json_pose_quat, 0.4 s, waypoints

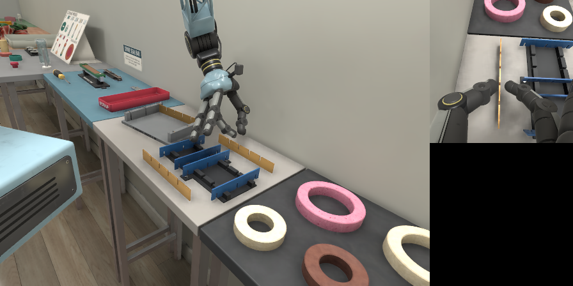R 627 -250 952, -38 -54 -75, -82 57 1, 10, tips 0 -18 175, 30 122 160, 0 16 178, -30 125 157. Camera -65 -345 1262, 87 19 -46, 26 -96 8
{"arm": {"position": [0.627, -0.250, 0.952], "rotation": [0.315, 0.435, -0.828, 0.158], "gripper": 0.010, "thumb": [0.000, -0.018, 0.175], "index": [0.030, 0.122, 0.160], "middle": [0.000, 0.016, 0.178], "ring": [-0.030, 0.125, 0.157]}}

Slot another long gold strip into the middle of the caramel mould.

{"arm": {"position": [0.628, -0.253, 0.916], "rotation": [0.236, 0.453, -0.852, 0.119], "thumb": [0.000, -0.017, 0.175], "index": [0.030, 0.126, 0.156], "middle": [0.000, 0.014, 0.178]}}
